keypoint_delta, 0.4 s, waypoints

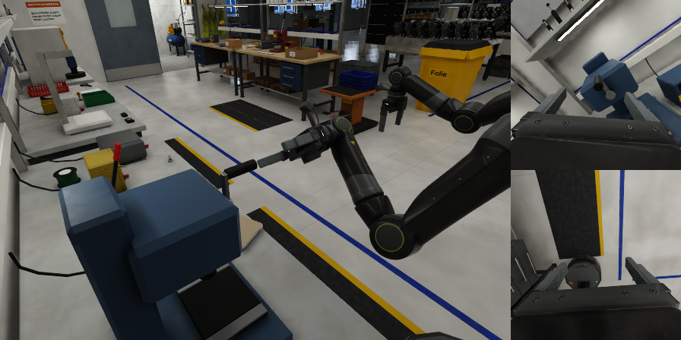R 562 481 1186, 0 100 0, 81 0 58, 110. L 32 302 593, -81 0 -58, -44 66 61, 110. Camera 1578, -2 50 87, 100 4 0

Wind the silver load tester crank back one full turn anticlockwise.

R499500499500499500500499500 L437502461530474458469527543
